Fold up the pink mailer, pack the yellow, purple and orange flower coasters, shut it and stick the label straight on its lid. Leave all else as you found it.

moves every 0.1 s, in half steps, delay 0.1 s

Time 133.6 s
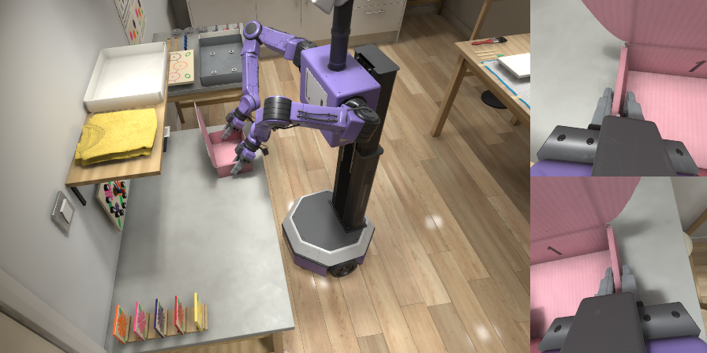C548 R436779568434573484478500597014e481693647 L449781513438573472476517596024e500677477

R496516504514500504500
R496520504518502504500
R496526504520502504500
R496532504520502504500
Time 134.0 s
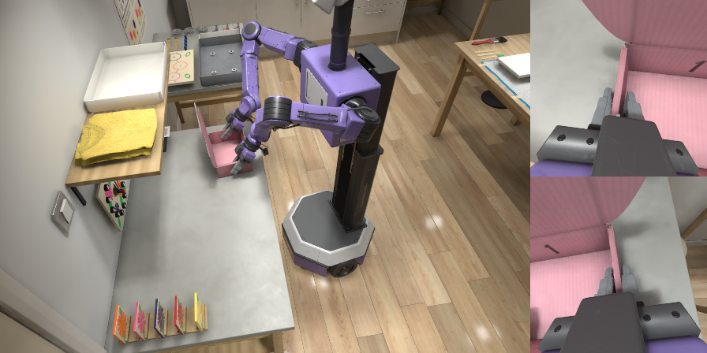C548 R436779569432572488477494597016e480693645 L449781513438573471476517596024e500677477

R496534504520504502506
R496534504518504502510
R498532502514504502506
hold
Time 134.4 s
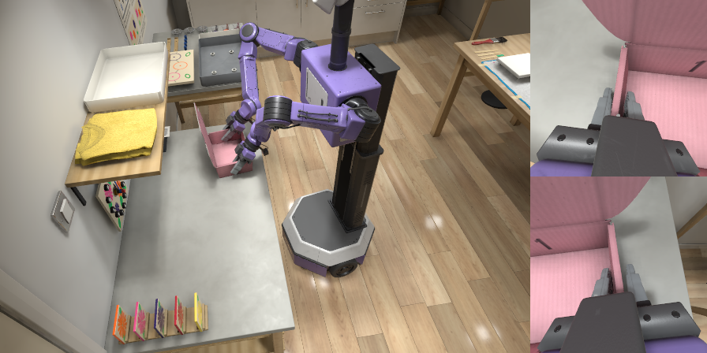C548 R436781569432573494476485596027e476693641 L449781513438573472476517596024e500677477

R496520502
R496514502
R494510501
R494508501
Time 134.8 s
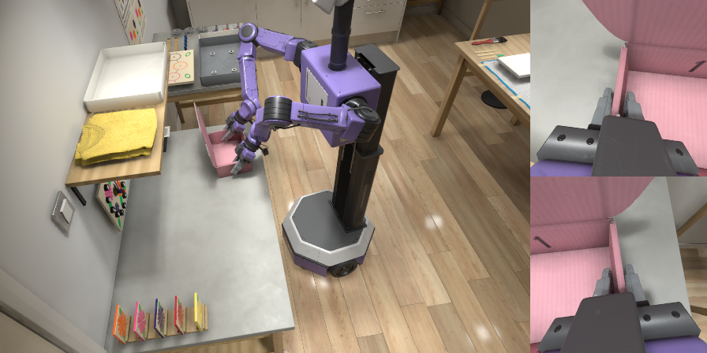C548 R436781569433574495476484596024e476692640 L449781513438573471476517596024e500677477

hold
R494508499
hold
hold
R496494500502504504510 L498498498500500504510
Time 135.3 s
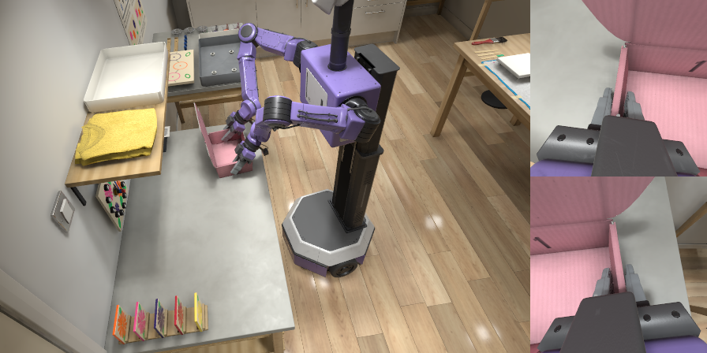C548 R436781569432573496476484596024e475692639 L449781513438573471476517596024e500677477

R496476500500504502500 L498480498
R504446502494504495500 L502450500510500499500
R514420504486504484500 L507420505521500494500e527442439
R526400505479504475500 L515400510530502487500e538434414
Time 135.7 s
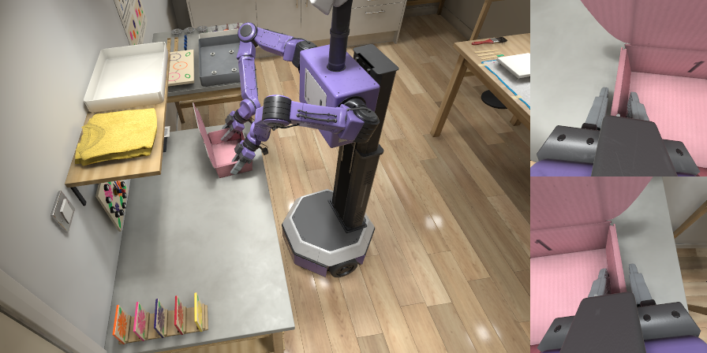C548 R435778569433574497478484596034e476691641 L449778513438574472476516596034e501674477

R530400503477502473500 L517398512532502488500e542440410
R522426501482500480500 L511426507525502489500
hold
L500488502
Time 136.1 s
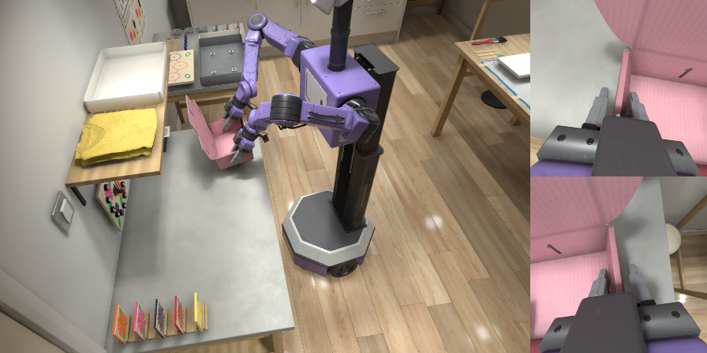C548 R439763570442581489478498597034e487687652 L451763515443581485478502597034e507665463

hold
hold
hold
hold
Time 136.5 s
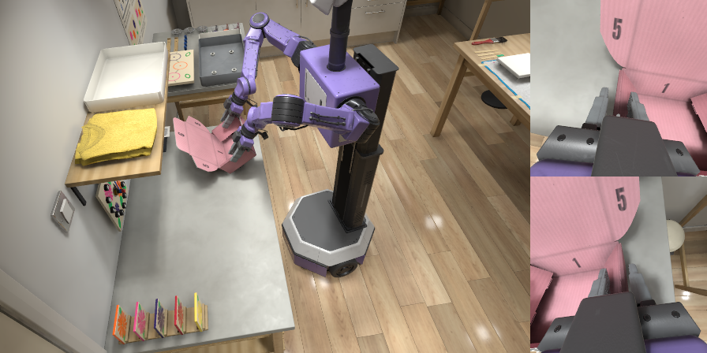C548 R440761570444582487478500597034e489687653 L451761515444582488478500598034e508664462

hold
hold
hold
hold
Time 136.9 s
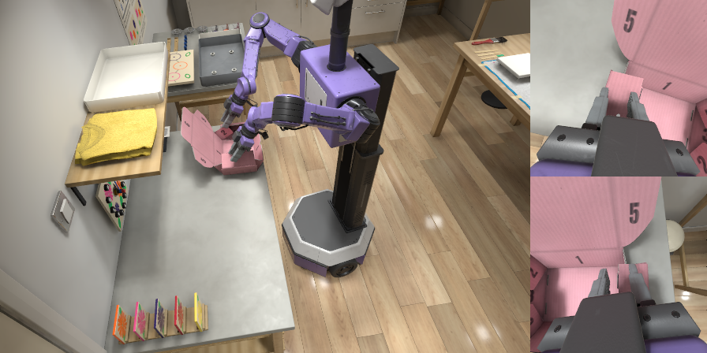C548 R440761570444582487478500597034e489687653 L451761515444582488478500598034e508664461

R500486498 L500488498
R500472498 L500474498
R500456500 L500458500
R500452498502496498500 L506454505496504500500
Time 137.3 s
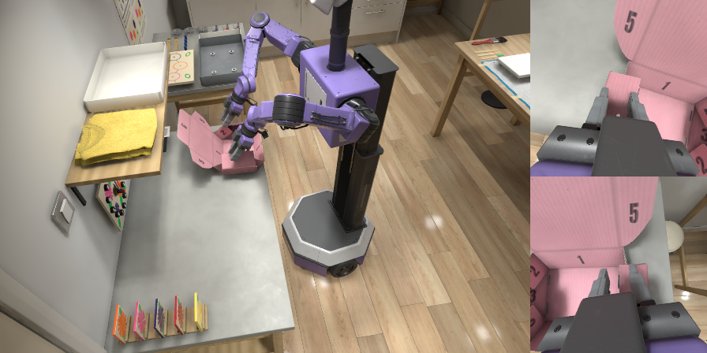C548 R440759569444582487478500597034e489687654 L451759515444582488478500598034e508663461

R497468494514474485500 L528470521484528496500
R493488487529446471540 L554492538469556492506e504486515
R496504485539422460540e471468469 L569514550455580489500e498494522
R502510484541410458540e466472462 L571522550449590486500e493498525
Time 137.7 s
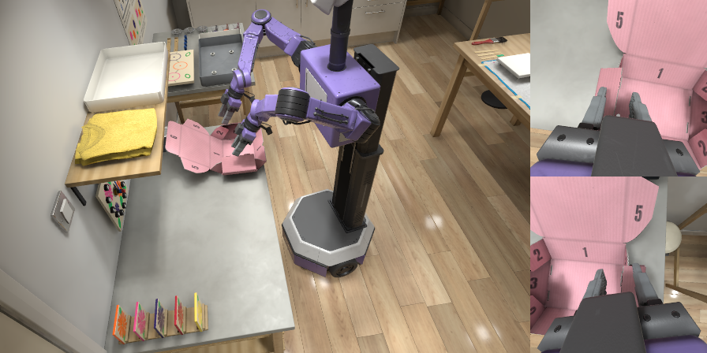C548 R439754569454588487462494592060e490684654 L456754518444582489495510599040e511659462

R513512489537404460521e468482464 L567526548447592486500e493500529
R521512492534400464500e466484462 L565526546449592486500e491502529
R529514493532398467500e468488462 L563526543449592486500e490504531
R533512494529396473500e468490462 L562528541449590486500e490506533
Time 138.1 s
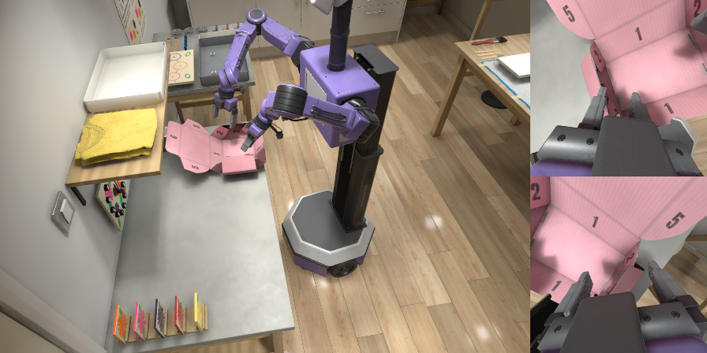C548 R441756567481598490419491558094e485680648 L467758526446584493545536582040e510659466

R538508486528394485500e472494465 L564532539449590486500e490508539
R536504482525400495500 L568534542449590486500e487510545
R528500483516426502500 L570534542453584487500e487512547
R517500490 L564532537461572490500
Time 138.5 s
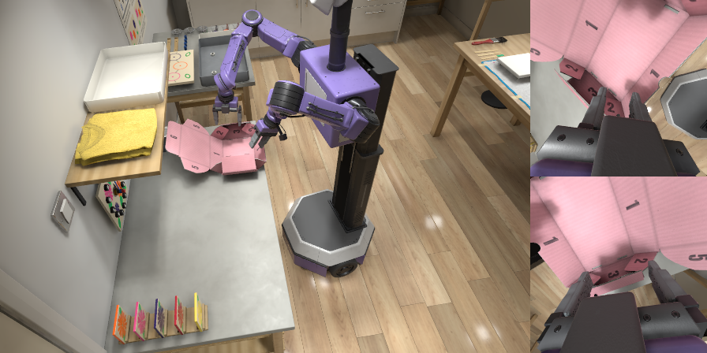C548 R447757565494600498400494503094e480679642 L478764533449586495579548537040e508660472

L543522525475548493500
hold
L507504505
hold
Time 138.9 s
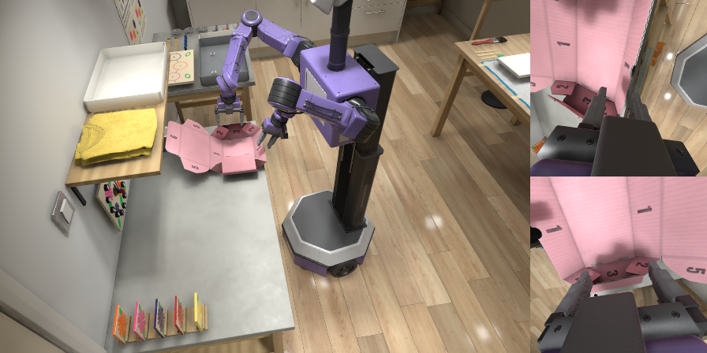C548 R448757564493600499401493491094e479678640 L484767537452587496587549508040e507661478

L502500500500500500500
hold
L494510499500500500508
L482530498
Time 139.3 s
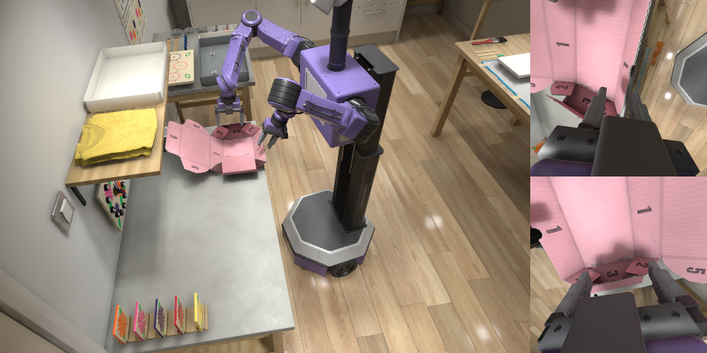C548 R448757564493600499401493492094e479678640 L485767537452587496587549507040e507661479

L472550497
L466562496
L468558496500500500496
L476544497e485536506
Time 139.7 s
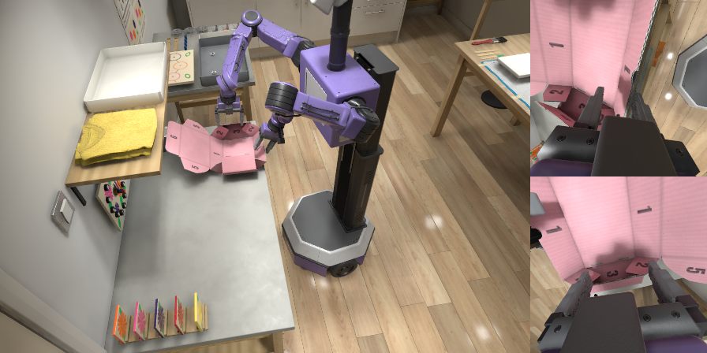C548 R448757564493600499401493492094e479678640 L480775537452588496587548508048e504665480

L486528498e490526503
hold
hold
hold
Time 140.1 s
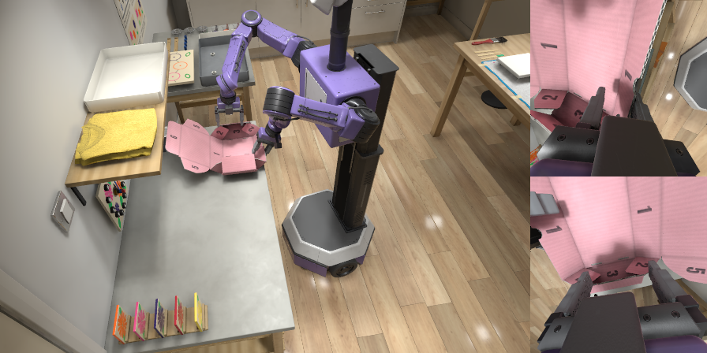C548 R448757564493600499401493492094e479678640 L478779536452588496587548507044e502670481

L500500500500500500460
L500500500500500500460
L500500500500500500470
L500500500
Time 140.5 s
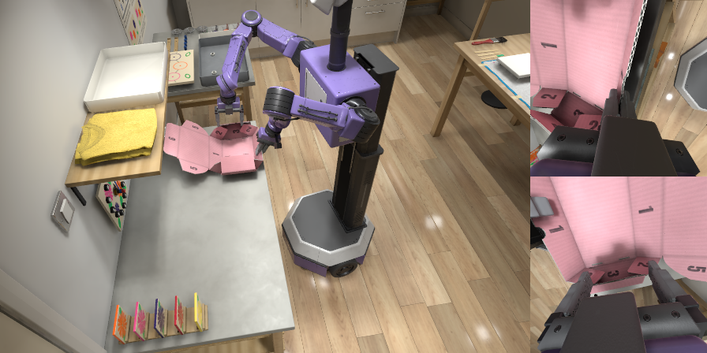C548 R448757564493600499401493492094e479678640 L478779536452588496587548507007e502670481

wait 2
L498500500501500494500
L494498499502498484500
L488498499503498472500
L480496498504494462500
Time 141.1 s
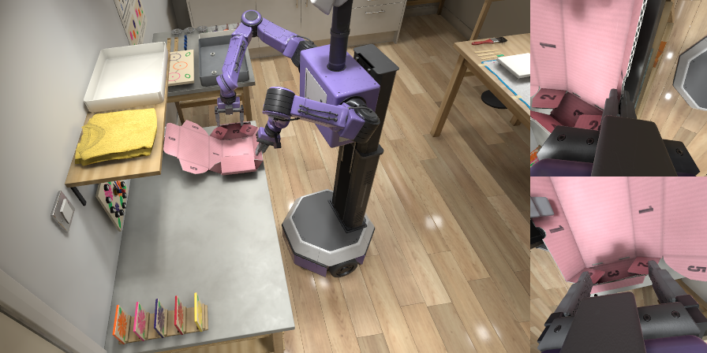C548 R448757564493600499401493492094e479678640 L478779536454589496588546508007e502670480

R488498497500500496500 L474498497505492458500
R469496492503504492500 L466498496505488456500e491538459
R449494490503506488500 L460498495507484457500
R437494487504508486500 L458498493509482459500
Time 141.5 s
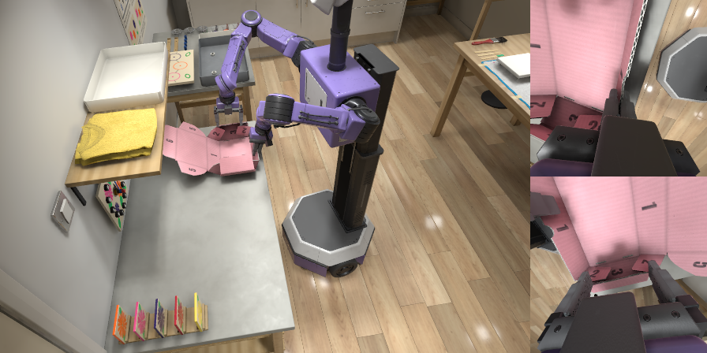C548 R447757564494600500400494492094e478678639 L474779536474596496596526512007e501673474

R433492486504508484500 L458498493508482465500
R433492486504508484500 L460500494507482471500
R435492489504508484500 L468502496506484481500
R435492489504508486500 L474504497503488488500
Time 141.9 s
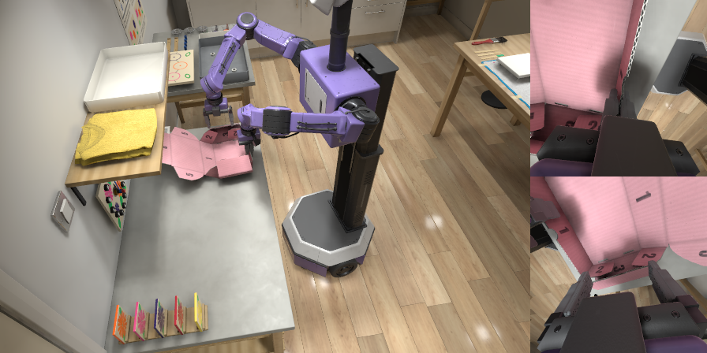C548 R436756562503600502400503497094e473677631 L467778535495600498597505522007e500680470

R435492489504508486500 L482508498502492496500
R433492486504508486500e473516441 L490514499
R445494488503506488500 L496516500
R463498492
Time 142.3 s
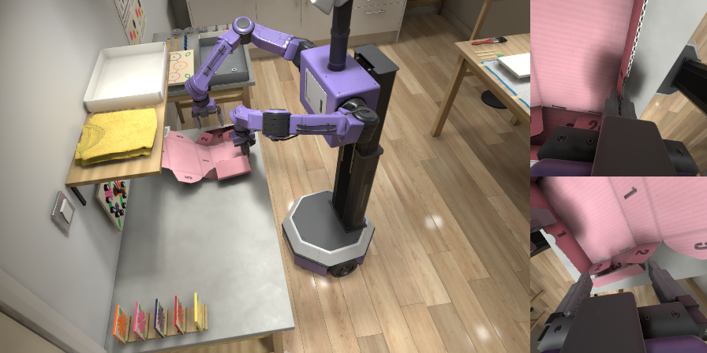C548 R426754560511599504401511501094e469677622 L464778535500600499596500527007e499683471

R482502498500502496500
hold
hold
hold
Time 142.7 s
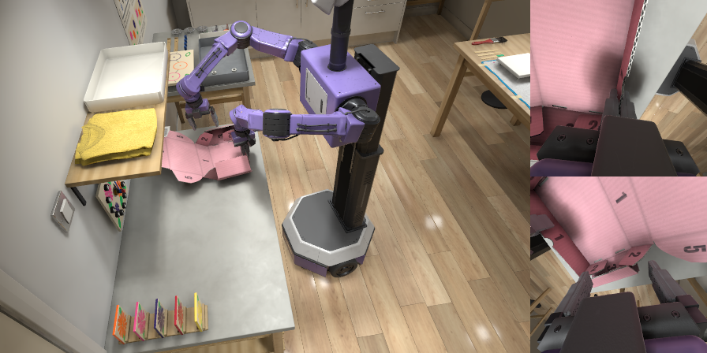C548 R422754559515599504401515503094e467679617 L464778535499600500596501527007e499683471

hold
hold
R494502499
R492504499
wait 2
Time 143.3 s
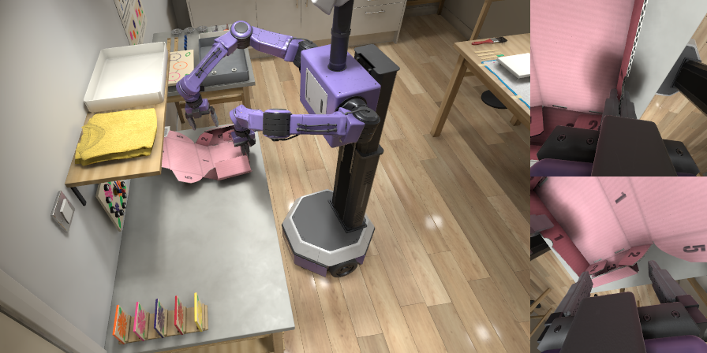C548 R421754559515599504401515503094e467679617 L464778535499600500596501527007e499683471

hold
hold
R490532503500502500500
R485562506
R487582507
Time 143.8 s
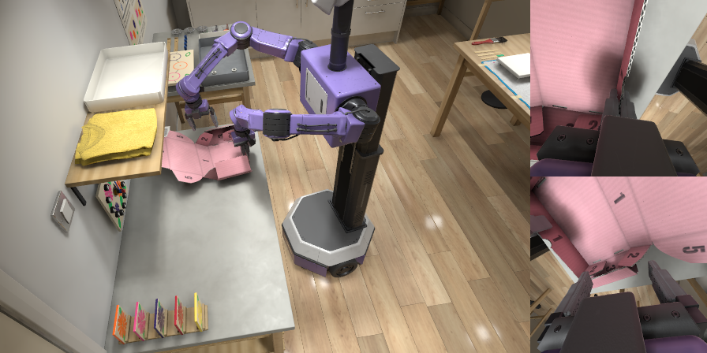C548 R421756559515599504401515504094e467680617 L464778535499600500596501527007e499683471

R495580506
R507556505
R521534508
R529512509
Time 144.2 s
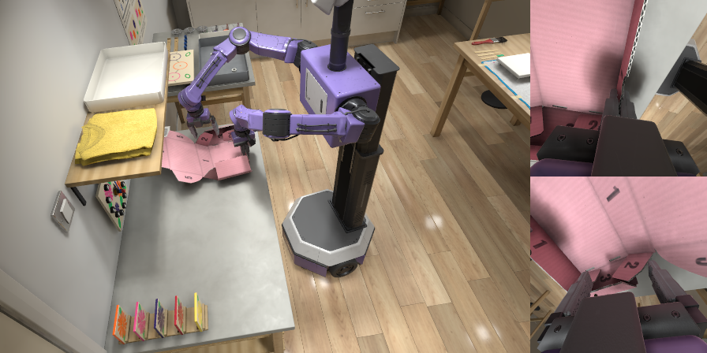C548 R421767560515599504401515504094e465685616 L464778535499600500596501527007e499683471

R533502512e511494531
R535502512e511496531
R533504510e509500527
R525506507 L498516498500498498500
